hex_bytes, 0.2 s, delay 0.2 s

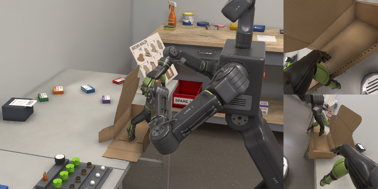R 81 735 1901, -5 98 -17, -72 -15 -68, 96, tips 15 -12 123, 21 104 125, 4 106 125, -13 107 122, -28 105 102. L 21 828 1620, 17 98 -9, 94 -19 -29, 89, tips 15 7 124, 20 -97 125, 4 -97 125, -12 -94 122, -27 -95 107. Base. Camera 1704, 0 36 93, 100 -1 0

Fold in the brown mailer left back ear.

84D98B8478366BE6BE000800800800800800800800800800800800800800800800800800800800800800138800800800800800800800800800800800800800800800800800800
